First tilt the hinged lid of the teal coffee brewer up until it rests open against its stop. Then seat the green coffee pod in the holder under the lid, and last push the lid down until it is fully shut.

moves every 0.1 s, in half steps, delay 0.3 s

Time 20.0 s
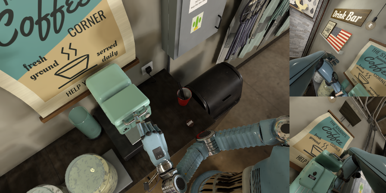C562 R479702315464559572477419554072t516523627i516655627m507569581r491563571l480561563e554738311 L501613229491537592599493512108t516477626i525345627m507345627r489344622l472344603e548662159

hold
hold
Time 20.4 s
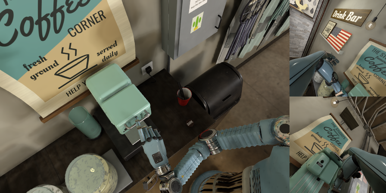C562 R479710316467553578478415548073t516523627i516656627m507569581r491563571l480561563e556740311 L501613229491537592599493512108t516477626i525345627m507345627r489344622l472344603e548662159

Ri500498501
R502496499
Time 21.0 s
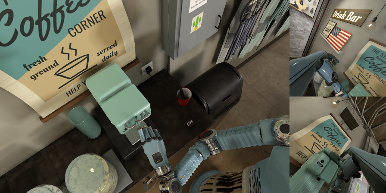C562 R479709316467554577477416549073t516523627i516656627m507569581r491563571l480561563e556740311 L501613229491537592599494512108t516477626i525345627m507345627r489344622l472344603e548662159

R521426438494498500500
R523432435496498499500e472456455
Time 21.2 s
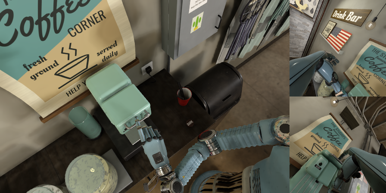C562 R480704313465557575477418552072t516523627i516654628m507569581r491563571l480561563e554737308 L500613229491537592599493512108t516477626i525345627m507345627r489344622l472344603e548662159

R519448445e473454469
R514462461e478462480
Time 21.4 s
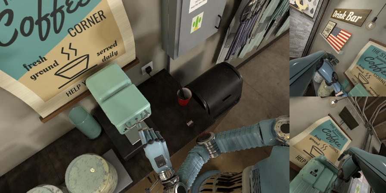C562 R482696306464559573476419554072t516523627i516655628m507569581r491563571l480561563e551733302 L501613229491537592599494512108t516477626i525345627m507345627r489344622l472344603e548662159

R506480481e490480489
R503494495498500501500e496494495
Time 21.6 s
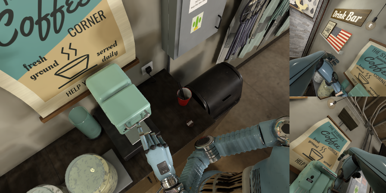C562 R485689299464560572476420555073t516523627i516656628m507569581r491563571l480561563e548728299 L501613229491537592599494512108t516477626i525345627m507345627r489344622l472344603e548662159

hold
hold
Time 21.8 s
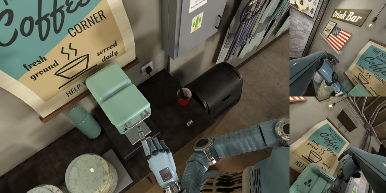C562 R486685295464560572476420555073t516523627i516656628m507569581r491563571l480561563e546726297 L501613229491537592599494512108t516477626i525345627m507345627r489344622l472344603e548662159

hold
hold
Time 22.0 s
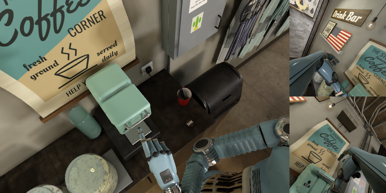C562 R486685295464560571476420555073t516523627i516656628m507569581r491563571l480561563e546726297 L501613229491537592599494512108t516477626i525345627m507345627r489344622l472344603e548662159

hold
hold
